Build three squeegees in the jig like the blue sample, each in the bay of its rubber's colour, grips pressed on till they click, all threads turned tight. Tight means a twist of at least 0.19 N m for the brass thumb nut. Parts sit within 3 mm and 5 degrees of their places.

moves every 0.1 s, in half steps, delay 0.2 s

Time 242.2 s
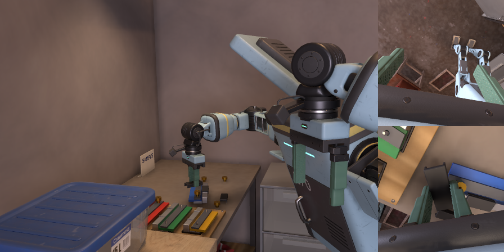C510 R497627612500600500444500583028e563567653 L552560407500600500479500598110e608542369

R436498401500438502500e396480454
R436500403500440502500e402482448
R444514412500450500500e410490444
R453522426500464500500e428498449
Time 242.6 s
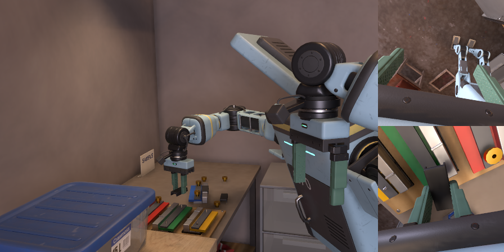C510 R483627591500600500412500548028e540564643 L552560407500600500479500598110e608541369

R462530442500480500500
R474534459500492502500
R487524477
R496510494
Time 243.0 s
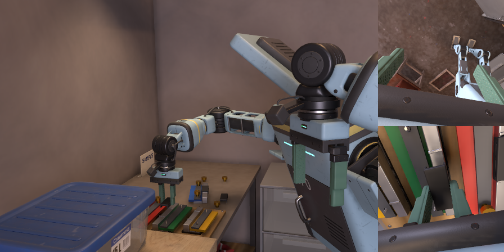C510 R475633577500600500405500532028e527565634 L552560407500600500479500598110e608541369

hold
R500500502
hold
hold
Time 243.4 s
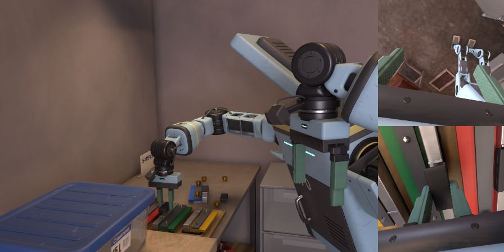C510 R475634576500600500405500532028e527565633 L552560407500600500479500598110e608541369

R502504502
R502510504
R502512504
R500510502
R500512500
R500514500
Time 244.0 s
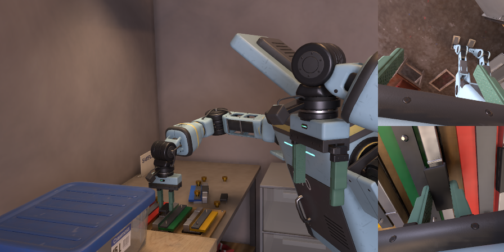C510 R475636577500600500405500532028e527566633 L552560407500600500479500598110e608541369

R502514500
R500512500
R500508500
hold
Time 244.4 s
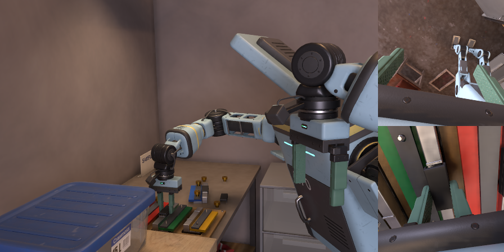C510 R475639577500600500405500532028e527567633 L552560407500600500479500598110e608541369

hold
R500510500
R500518500
R500528500
R500534500
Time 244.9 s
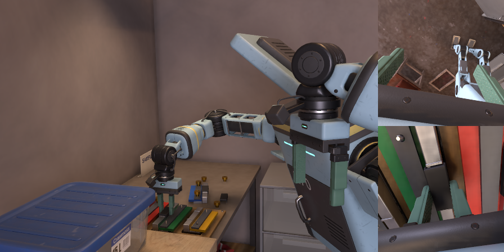C510 R475640577500600500405500532028e527567633 L552560407500600500479500598110e608541369

R500536500500502500500
hold
hold
R500544500
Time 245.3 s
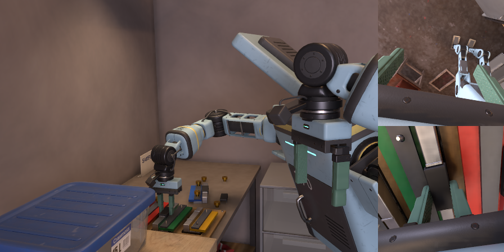C510 R475640577500600500405500532028e526567633 L552560407500600500479500598110e608541369

R500550500
hold
R494504502500500500500 L492502502
hold
hold
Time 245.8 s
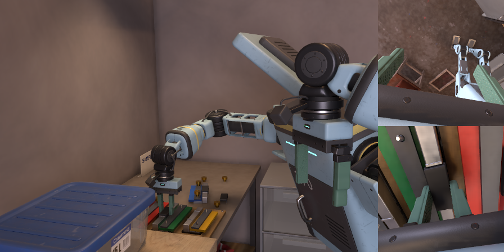C510 R475640577501600500405501532028e526568633 L553560407500600500479500598110e608542369

R496504500
hold
hold
R498506500
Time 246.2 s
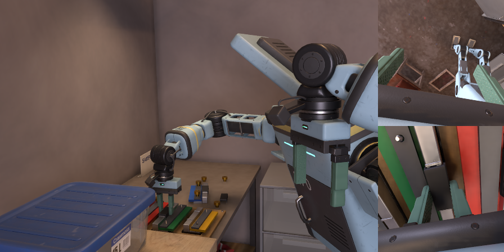C510 R475640577500600500405500532028e526568633 L552560407500600500479500598110e608541369

R500506500
R500504500
R500500500
R500498500
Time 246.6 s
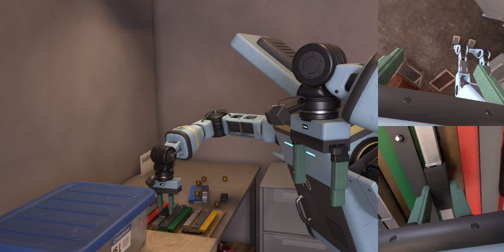C510 R475640577500600500405500532028e527568633 L552560407500600500479500598110e608541369

hold
hold
hold
R500504500
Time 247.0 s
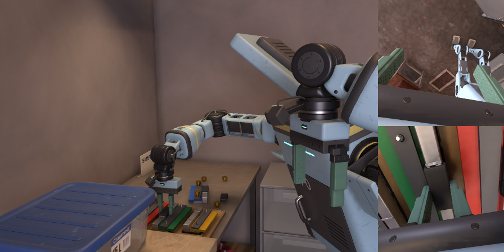C510 R475639577500600500405500532028e527568633 L552560407500600500479500598110e608541369

R500506500502500500511
R500506500
R500504500500500500500
hold
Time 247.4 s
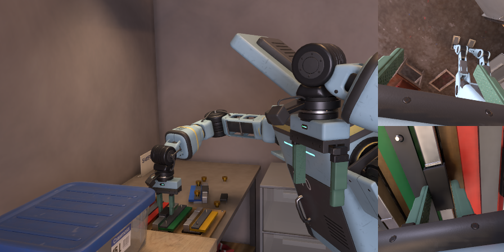C510 R475640577500600500405500532039e526568633 L552560407500600500479500598110e608541369

hold
hold
R500478500
R494456502500496500505
R464450508500472502500
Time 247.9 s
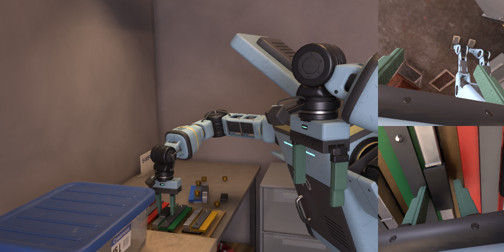C510 R475639577500600500405500532039e527567633 L552560407500600500479500598110e608542369

R431464517500446500500
R407480520500430500500e464490460 L498500500
R399494524500422500500e456494450
R401500524500422500500
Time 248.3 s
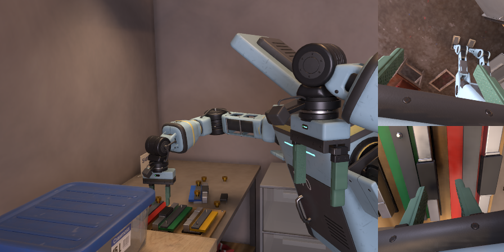C510 R465630579500600500400500506044e522565629 L552560407500600500479500598110e608541369

R403502524502422500500
R413498520502432502500
R429500519500444502500
R455500512500464502500
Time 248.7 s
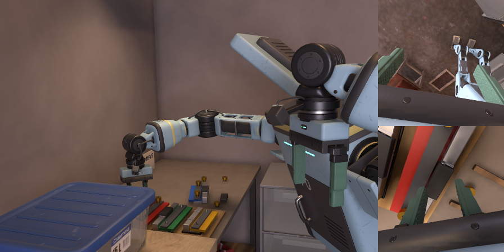C510 R443630584501600500413501452044e512566615 L552560407500600500479500598110e608541369

hold
hold
hold
R489526514
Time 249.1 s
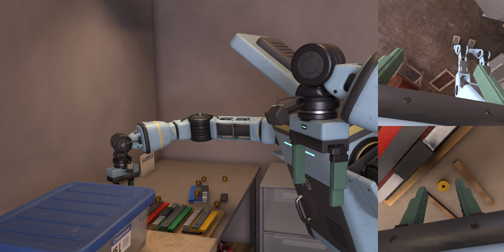C510 R436630586500600500425500434044e509567610 L552560407500600500479500598110e608541369

R479552525
R479558525502500500500
R483550519
R492542510
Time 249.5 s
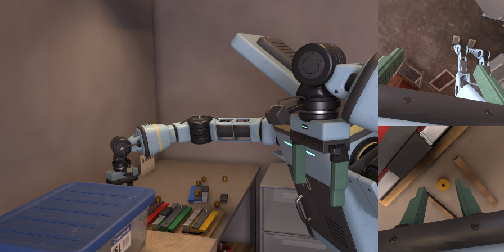C510 R433637589500600500425500434044e508571606 L552560407500600500479500598110e608541369

R498536504
R500520500
hold
hold
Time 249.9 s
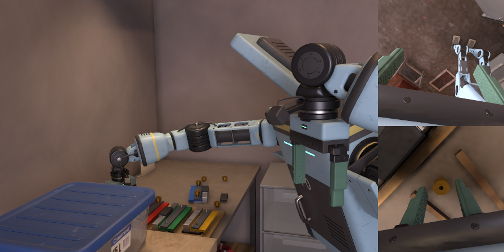C510 R431645591500600500425500434044e507575603 L552560407500600500479500598110e608541369

hold
R500500500500500500460
R500500500500500500460
R500500500500500500460
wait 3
R500502500500500500470
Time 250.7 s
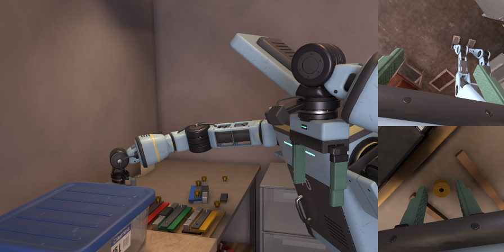C510 R431645591500600500425500434030e507575603 L552560407500600500479500598110e608541369

hold
hold
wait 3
R500476500
R500448498
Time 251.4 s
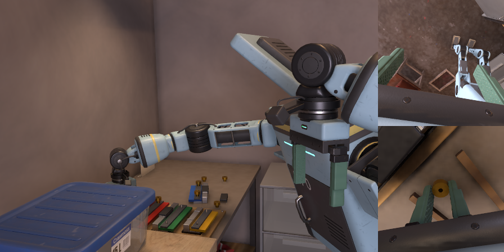C510 R431645591500600500425500434025e507575603 L552560407500600500479500598110e608541369

R506420492500494500500
R519416483500482500500
R539442468500464500500
R560476453498446498500
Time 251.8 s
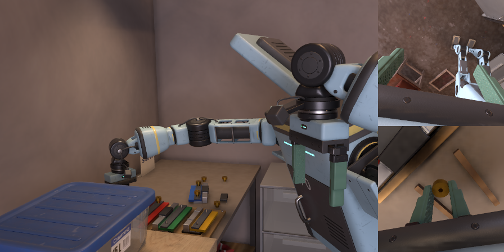C510 R433631589499600501429500430025e509568608 L552560407500600500479500598110e608541369

R575496441498434498500e528486549
R581502433500426498500e524488539
R585504428500422498500e521494531
R587506428500422498500e515498523
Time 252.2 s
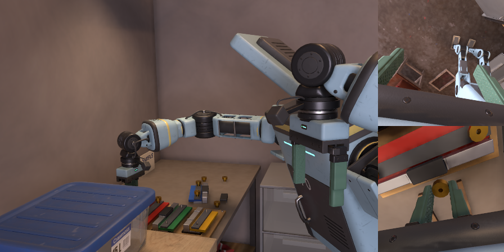C510 R446628580499600500461500408025e513565617 L552560407500600500479500598110e608541369

R587506430500422498500
R583504431498422498500
R575504437498430498500
R560502451500446498500
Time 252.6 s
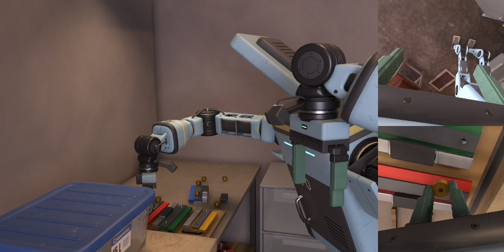C510 R464629565499600501518501402025e517564622 L552560407500600500479500598110e608541369

R539502468500466498500
R515502487500486500500
hold
R500500500
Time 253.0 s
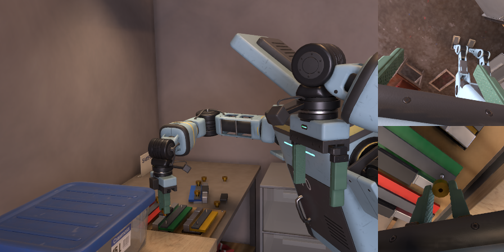C510 R475629556500600500550501414025e517565622 L552560407500600500479500598110e608541369

hold
R500508500
R500522502
R500528502
R500520502
